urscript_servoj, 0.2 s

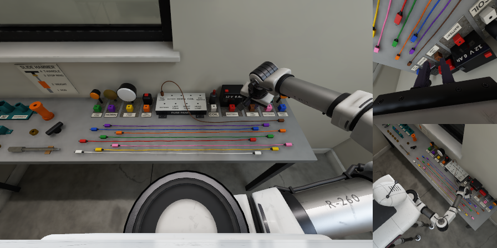R joints 87 109 -102 114 -101 62 70, 697 -290 953, 32 -25 -91, 60 80 -1, 24. Torso joints 669. Base. Head 0 55. Camera 242 0 1450, 57 0 -82, 0 -100 0
servoj([1.5100, 1.9008, -1.7755, 1.9905, -1.7546, 1.0868, 1.2198])
rq_move(200)
set_torso([0.669])
set_base([0.000, 0.000, 0.0000])
set_head([0.0001, 0.9591])

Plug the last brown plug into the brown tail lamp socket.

servoj([1.4677, 1.8855, -1.8659, 1.9233, -1.9795, 1.1422, 1.5876])
set_head([-0.0021, 0.9586])
